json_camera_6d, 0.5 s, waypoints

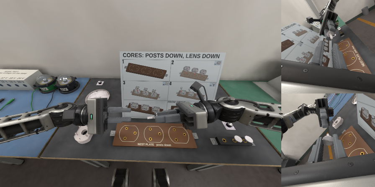R 59 78 310, -98 14 11, 9 -15 98, 23. L -44 71 311, 100 0 0, 0 100 2, 20. Base. Head 0 46. Camera 1216, 0 -70 -72
{"right": {"position": [0.059, 0.078, 0.310], "rotation": [-0.154, -0.978, -0.138, 0.087, -0.153, 0.984], "gripper": 0.023}, "left": {"position": [-0.044, 0.071, 0.311], "rotation": [-0.003, 0.019, -1.000, 0.004, 1.000, 0.019], "gripper": 0.020}, "base": [0.000, 0.000, 0.000], "head": [0.001, 0.799]}

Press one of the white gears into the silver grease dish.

{"right": {"position": [0.014, 0.069, 0.307], "rotation": [-0.007, -1.000, -0.013, -0.002, -0.013, 1.000], "gripper": 0.000}, "left": {"position": [-0.044, 0.070, 0.310], "rotation": [-0.003, 0.019, -1.000, 0.004, 1.000, 0.019], "gripper": 0.020}, "base": [0.000, 0.000, 0.000], "head": [0.001, 0.798]}
